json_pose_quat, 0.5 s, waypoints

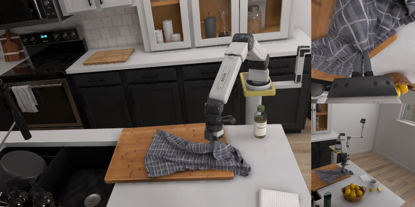R 633 -253 97, 8 -7 -99, 67 74 0, 3. Camera 1486 -233 819, -84 -23 -49, -17 97 -16
{"arm": {"position": [0.633, -0.253, 0.097], "rotation": [0.049, 0.359, 0.932, -0.018], "gripper": 0.003}}

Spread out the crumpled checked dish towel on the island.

{"arm": {"position": [0.631, -0.252, 0.108], "rotation": [0.048, 0.352, 0.935, -0.017], "gripper": 0.005}}
